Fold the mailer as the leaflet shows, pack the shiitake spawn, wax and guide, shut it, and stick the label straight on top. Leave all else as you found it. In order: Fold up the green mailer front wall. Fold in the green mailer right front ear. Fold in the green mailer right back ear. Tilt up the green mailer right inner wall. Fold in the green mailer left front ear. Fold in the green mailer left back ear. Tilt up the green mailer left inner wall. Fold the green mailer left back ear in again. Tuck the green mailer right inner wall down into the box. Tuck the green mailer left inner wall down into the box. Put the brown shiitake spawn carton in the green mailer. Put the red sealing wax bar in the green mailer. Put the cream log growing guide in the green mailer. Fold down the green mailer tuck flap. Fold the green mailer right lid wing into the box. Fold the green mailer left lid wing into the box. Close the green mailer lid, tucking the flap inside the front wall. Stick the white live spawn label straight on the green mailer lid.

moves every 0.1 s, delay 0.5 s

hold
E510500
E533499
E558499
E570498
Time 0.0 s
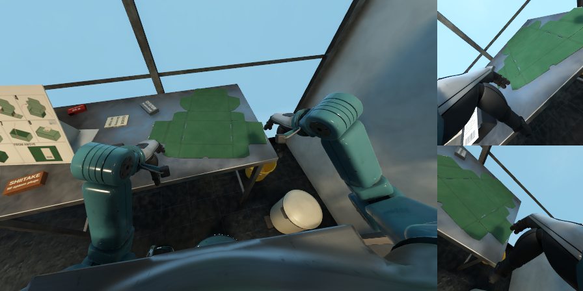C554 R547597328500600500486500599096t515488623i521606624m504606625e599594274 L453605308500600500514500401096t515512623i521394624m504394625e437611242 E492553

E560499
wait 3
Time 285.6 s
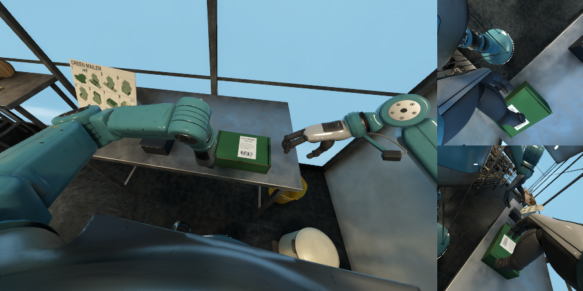C553 R565596316483599504403483520062t515508624i521585625m504586625e622572250 L495597323522557579502419558062t515492624i521414625m504415625e422565312 E511553

done
